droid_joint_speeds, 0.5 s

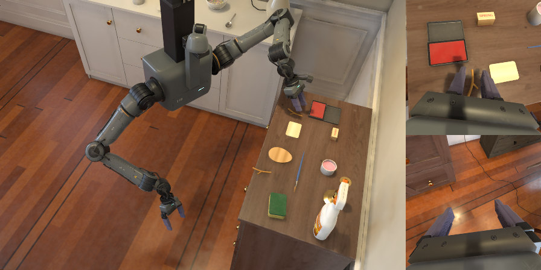R joints -6 58 -23 111 -26 -46 -124, 455 -367 554, 57 -6 -82, 26 -93 25, 94. L joints 150 54 -124 118 -79 4 -19, 515 333 1013, 55 14 -82, 24 -97 -1, 36. Torso joints 195. Base. Camera 1142 -745 2236, -49 38 -78, 61 80 1

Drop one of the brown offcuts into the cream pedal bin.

[0.00, 0.00, 0.00, 0.00, 0.00, 0.00, 0.00, 0.00, -0.09, 0.02, -0.01, 0.08, 0.07, -0.09, 0.04, 0.62, 0.000, 0.000, 0.000, 0.000]
